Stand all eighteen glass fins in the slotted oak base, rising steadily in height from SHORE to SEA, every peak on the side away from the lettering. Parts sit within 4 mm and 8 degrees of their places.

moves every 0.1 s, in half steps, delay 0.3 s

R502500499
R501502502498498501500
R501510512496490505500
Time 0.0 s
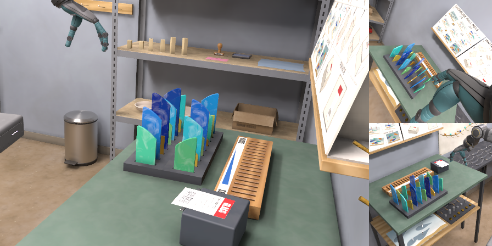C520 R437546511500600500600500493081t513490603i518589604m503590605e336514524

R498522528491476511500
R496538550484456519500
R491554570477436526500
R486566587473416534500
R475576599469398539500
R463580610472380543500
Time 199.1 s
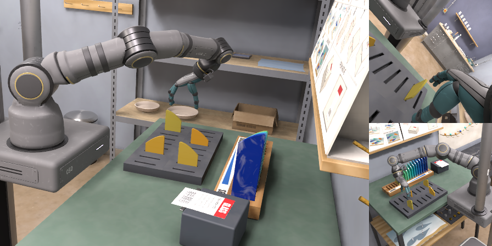C520 R506596558504600508406501534074t513496604i518583605m503583605e472542495

R489514498500490500500
hold
hold
hold
R500506497
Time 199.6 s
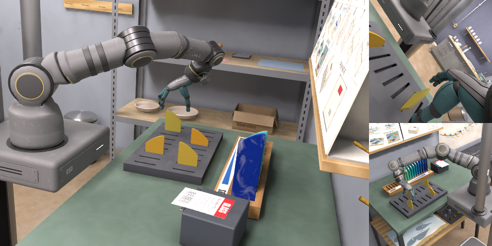C520 R499599558502600509401501512074t513496604i518583605m503583605e472542497

R499518496500502500500
R499534496
R499548496
R500548497
R500540497t500504500i500496500m500497500
R499524498t500506500i500494500m500494500
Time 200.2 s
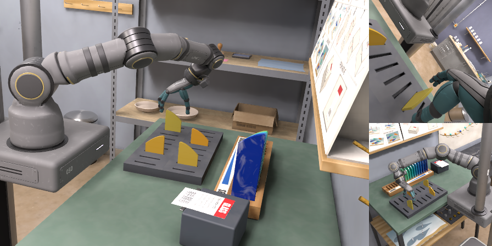C520 R499603558502600508401501512074t513496604i518583605m503583605e473543497

R499514498
Rt500506500i500497500m500498500
Rt500501500i500499500m500499500
hold
Rt500506500i500494500m500494500
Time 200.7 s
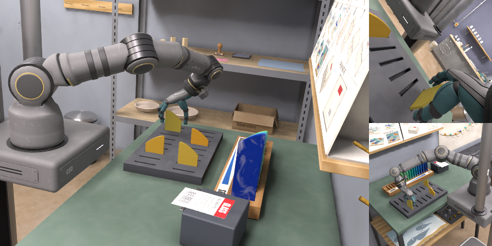C520 R499611558502600508401501512065t513500604i518578605m503579605e474546497

Rt500512500i500488500m500489500
Rt500507500i500492500m500491500
Rt500505500i500498500m500499500
Rt500511499i500498500m501498499
Rt501517498i500494499m501495499
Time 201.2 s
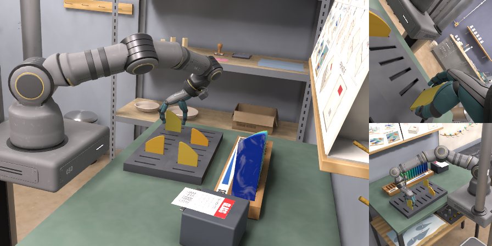C520 R499611558502600508401501512052t513507604i518571605m503573605e474547497

Rt500515498
Rt500515498i500492499m500487499
hold
Rm500485498
hold
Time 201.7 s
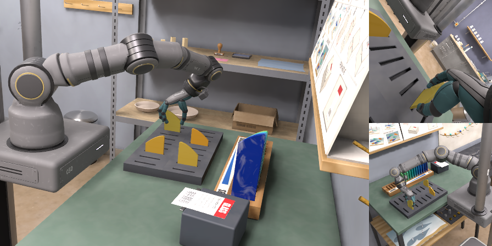C520 R499611558502600508401501512044t514512604i518563604m503576605e474547497

hold
R500490497
R500480497
R500468497
R502464499500502500500
R512464496500510500500
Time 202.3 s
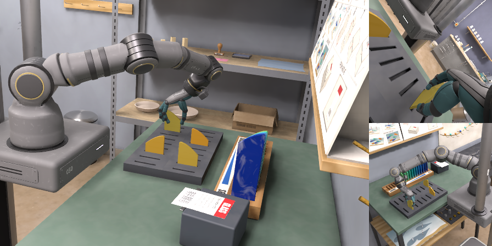C520 R499611558502600508401501512041t514512604i518557604m503575605e474547497

R525470494501518502500
R543480489501532502500
R557488484500542500500
R563494482500550500500t498515498
R565496481500552500500
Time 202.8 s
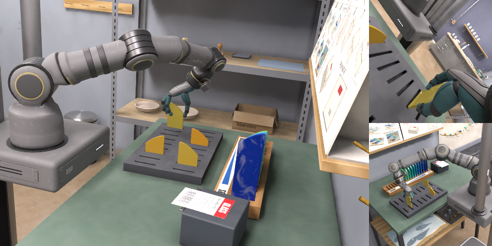C520 R502604558502600508402501519041t514512604i518557604m502575605e473544497

R563498482500554500500
R562498480500556500500
R558496481502556499500
R556496479502556499500
R555496480502556499500
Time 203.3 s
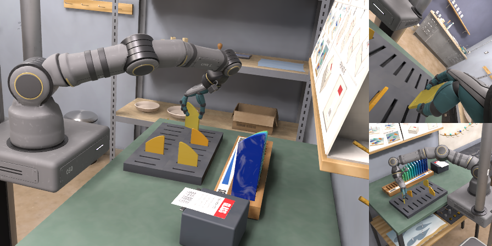C520 R514603555504600507414500551041t513512604i518557604m502575605e474547494

R555496480500556500500
R555496480500554500500
R553496482500554500500
R552496480502556499500
R550494481502556499500
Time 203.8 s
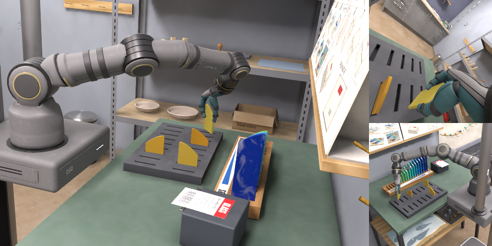C520 R528602551507600504447500585041t513512604i518557604m502575605e475546489

R548494481502556499500
R548494481500554500500
R545496480500554500500
R542496480500556500500
R539496479500556497500
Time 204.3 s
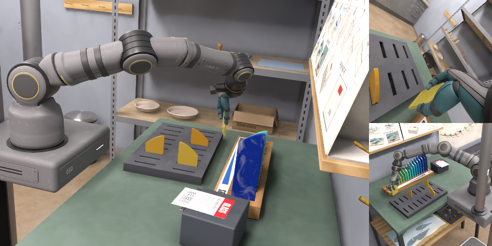C520 R540602547508600501487500599041t513512604i518557604m502575605e474544485

R536496479500556497500
R535496477500554497500
R532496477500554500500
R531496478500554500500
R528496477500556500500
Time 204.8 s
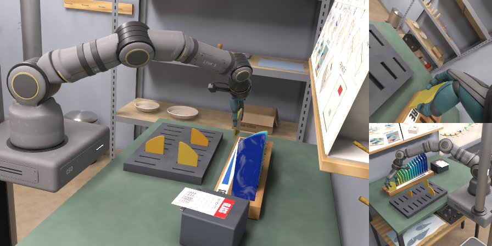C520 R549601543508600498529500596041t513512604i518557604m502575605e472539484

R528496477500556497500
R525496477499556498500
R522498476500556500500
R520496476500556500500
R517496476499554498500
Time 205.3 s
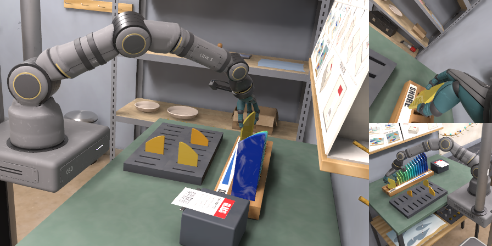C520 R556601538506600495566500575041t513512604i518557604m502575605e470533487

R514496475499554498500t498514498m502486498
R513496473499556498500
R512496472500556500500
R510496473500556500500
R509498474499554498500
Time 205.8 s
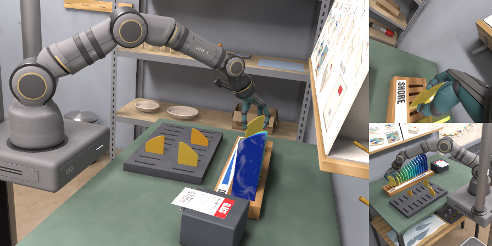C520 R560601533503600492589500545041t513512604i518557604m503575605e466530496

R505498477499550498500
R505498479499542498500
R503500483500532500500
R503502488500522500500
R501504492500514500500
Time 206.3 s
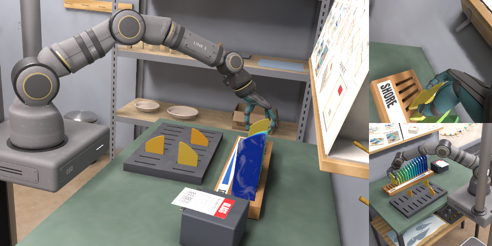C520 R562601528500600492600500501042t512512604i518557604m504575605e464532506

R501502494500508500500t501515498m500486498
hold
hold
hold
R499502498
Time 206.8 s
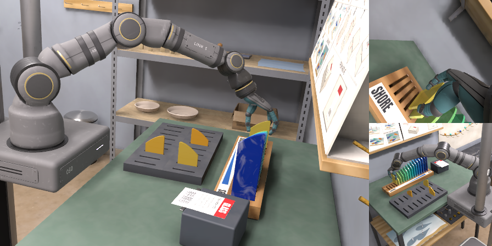C520 R563601526499600492599500487041t512512605i518557604m504575605e464534509

R497506500500502500500
R497510500
R497512500500504500500
R499512498
R499512498
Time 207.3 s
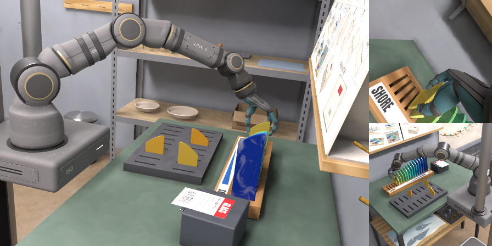C520 R563602526499600492599500486041t513512605i518557604m504575605e464535509

R499510498
R499510498
R499510498
R499512498
R499512498
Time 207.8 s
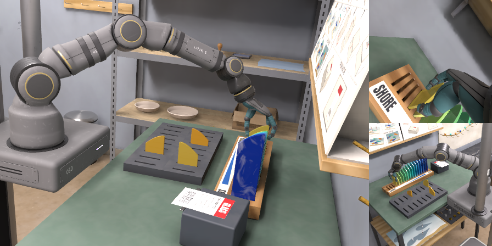C520 R563605526499600492599500485041t513512605i518557604m504575605e464536510

R499512498
R500510497
R500510497
R500508497
hold
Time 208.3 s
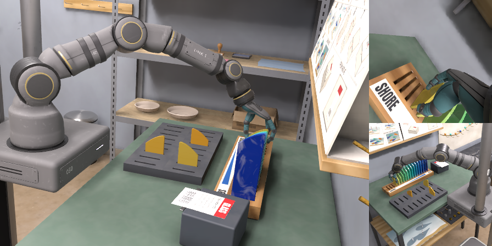C520 R562608526499600492599500484041t513512605i518557604m504575605e465537511

hold
Rt500511499m500489499
Rt500504500m500496500
Rt500499500i500501500m500501500
Rt500499500i500502500m500501500
Rt500498500i500503500m500502500
Rt500498500i500503500m500502500
Rt500493500i500508501m500505500
Rt500490500i500516502m500509500
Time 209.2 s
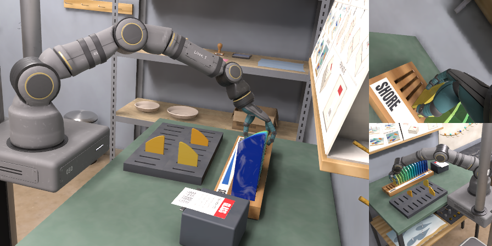C520 R563609526499600492599500485044t513511605i518558604m503577605e465538511

Ri500515501m500506500
Ri500510500m500501500
Rt500495500i500508500m500501500
R502490499i500506500
R506478498500496500500t500497500m500500499
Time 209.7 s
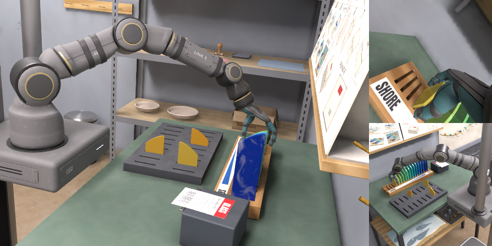C520 R563610526499600492599500485065t513501605i518574606m503585606e465538511

R510466500500488500500m500498500
R513462501500476500500
R516462501500464500500m500498500
R517466500500454500500
R517472500502448499500
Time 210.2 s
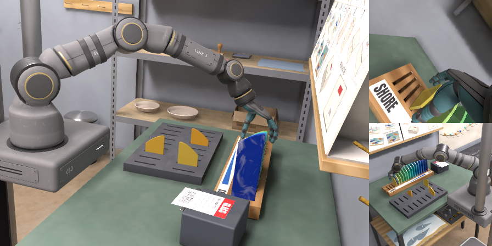C520 R563607526499600491599500487074t513496605i518582606m503584605e465537510

R513476498503444500500
R508478497503442500500
R499482496503442500500
R493484493503444500500
R486488491503444500500
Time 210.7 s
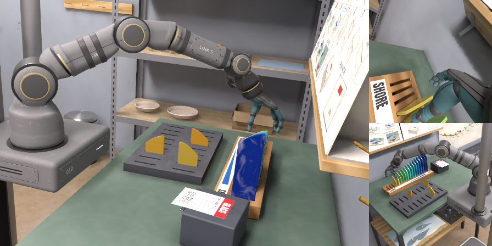C520 R567600526502600492598500521074t513496605i518582606m503582605e468535500

R480490490503444500500
R475492486503442500500
R470492485501442502500
R464494484501442502500
R460496482502444503500
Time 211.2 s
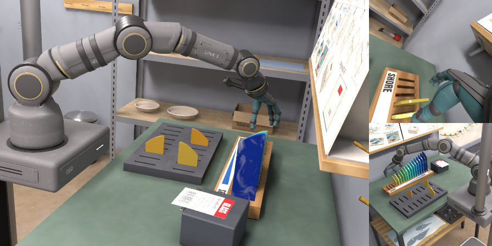C520 R566597526504600494582500557074t513496605i518582606m503582605e471535488

R457500481502444503500
R454500481502444503500
R453500479501442504500
R452502478501442504500
R451502476501444504500
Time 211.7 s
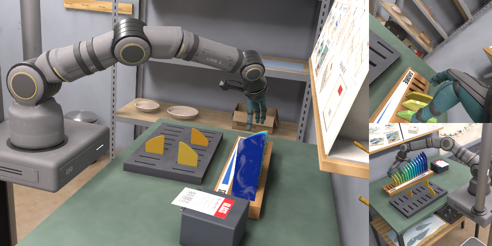C520 R558596522505600497546500589074t513496605i518582606m503582605e471537478

R449504477501444504500
R449504477500444503500
R448506476498442504500
R447506474498444504500
R445504475498444504500
